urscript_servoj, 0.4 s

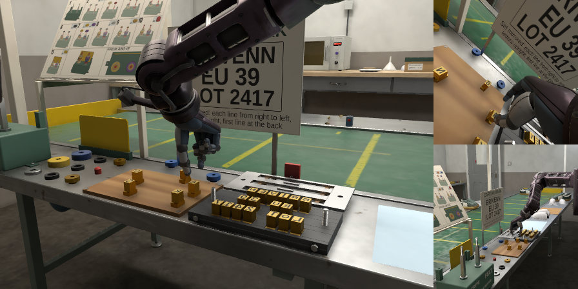R joints 92 28 -121 123 -144 74 -67, 446 -42 54, 0 0 -100, 100 -1 0, 18, tips 13 18 104, 13 61 105, 5 36 62, -9 34 54, -18 34 49. Torso joints 618. Base. Camera -54 -371 242, 84 48 -24, 49 -87 -1
servoj([1.6061, 0.4889, -2.1169, 2.1506, -2.5213, 1.3001, -1.1715])
rq_move(199)
set_thumb([0.013, 0.018, 0.104])
set_index([0.013, 0.061, 0.105])
set_middle([0.005, 0.036, 0.062])
set_ring([-0.009, 0.034, 0.054])
set_little([-0.018, 0.034, 0.049])
set_torso([0.618])
set_base([0.000, 0.000, 0.0000])

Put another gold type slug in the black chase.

servoj([1.5588, 0.1548, -2.0335, 1.9546, -2.3999, 1.3935, -1.0969])
rq_move(198)
set_thumb([0.012, 0.018, 0.104])
set_index([0.012, 0.060, 0.105])
set_middle([0.005, 0.037, 0.063])
set_ring([-0.009, 0.034, 0.056])
